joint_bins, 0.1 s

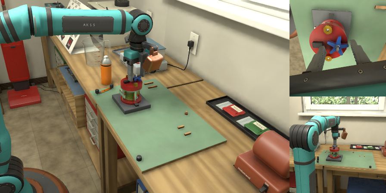R joints 23 -2 96 0 87 69, 589 -224 143, 0 0 -100, 100 -3 0, 57. Camera -95 -883 621, 64 57 -52, 69 -72 6

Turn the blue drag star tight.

128 128 128 128 127 87 132
